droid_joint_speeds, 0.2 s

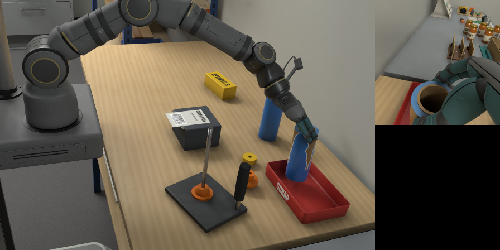R joints 5 51 -18 66 141 -37 -52, 653 -266 172, 58 -12 -81, -20 -98 0, 49, tips 13 6 105, 20 67 105, 6 70 105. Torso joints 573. Base. Camera 71 -968 707, 30 79 -54, 95 -30 8

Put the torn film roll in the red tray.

[0.11, 0.20, 0.12, -0.26, 0.06, -0.13, -0.15, 0.57, 0.000, 0.000, 0.000, 0.000, 0.000, 0.000, 0.000, 0.000, 0.000, 0.000, 0.000, 0.000, 0.00]
